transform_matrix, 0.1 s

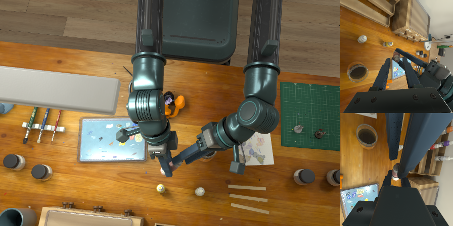R 962 -31 141, 41 24 -88, 90 2 43, 23. L 944 2 177, 35 -58 -73, 19 -72 67, 35. Camera 1051 -17 955, -28 -4 -96, -12 99 0
right matrix: -0.117 0.904 0.410 0.962 0.971 0.017 0.240 -0.031 0.210 0.427 -0.880 0.141; gripper: 0.023
left matrix: 0.916 0.191 0.352 0.944 0.375 -0.721 -0.583 0.002 0.142 0.666 -0.732 0.177; gripper: 0.035

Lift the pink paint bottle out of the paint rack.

right matrix: -0.134 0.906 0.402 0.962 0.962 0.022 0.271 -0.025 0.236 0.423 -0.875 0.143; gripper: 0.000
left matrix: 0.915 0.189 0.355 0.945 0.370 -0.741 -0.560 0.003 0.157 0.644 -0.748 0.173; gripper: 0.030
